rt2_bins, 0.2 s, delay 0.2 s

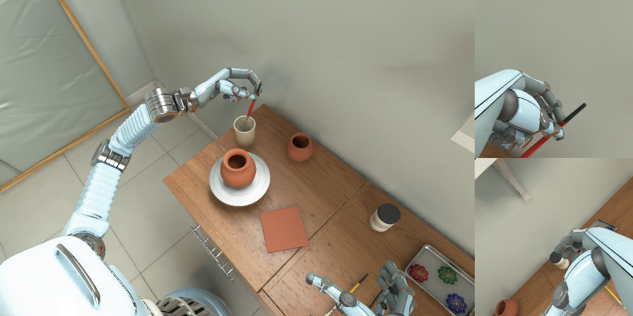R 475 -230 1220, 34 88 -34, 77 -47 -43, 108, tips 16 10 120, 25 170 118, 7 170 118, -12 171 113, -28 167 91. L 672 213 1168, 38 -83 -41, -92 -40 -5, 4, tips 16 -82 126, 26 -101 127, 7 -102 127, -10 -63 64, -21 -61 57. Camera 315 -188 1720, 29 43 -85, 75 -66 -8

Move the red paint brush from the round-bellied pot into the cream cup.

0 128 128 128 128 128 128 0 128 128 128 128 128 128 128 128 128 128 128 128 128 128 128 137 132 117 134 128 133 254 128 128 128 128 128 128 128 128 128 128 128 128 128 128 128
